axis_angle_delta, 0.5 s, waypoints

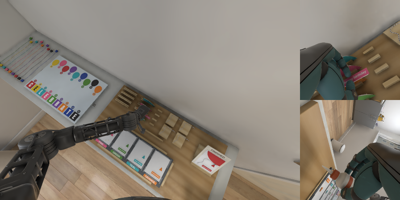R -57 -234 122, 75 57 -33, -64 74 -19, 27, tips 15 25 124, 24 67 126, 6 67 125, -11 43 55. L 413 46 76, 1 -1 -100, -87 50 -2, 3, tips 18 -33 106, 19 -58 108, 6 -44 69, -10 -41 61. Base. Head 3 69. Camera 216 2 874, 36 2 -93, 4 -100 0

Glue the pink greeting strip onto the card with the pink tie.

right position: 0.0 0.0 0.0; gripper: 1.2; thumb: 0.1 0.7 -0.1; index: 0.0 -0.4 -0.1; middle: 0.0 -0.4 -0.1; ring: 0.0 0.0 0.0
left position: -9.7 15.7 2.5; rotation: 0.08 0.12 0.99 1.3; gripper: 0.0; thumb: 0.0 -0.1 -0.1; index: 0.0 0.3 -0.1; middle: 0.0 0.1 0.1; ring: 0.0 0.0 0.0
base: 0.0 0.0 0.0
head: -0.1 0.0
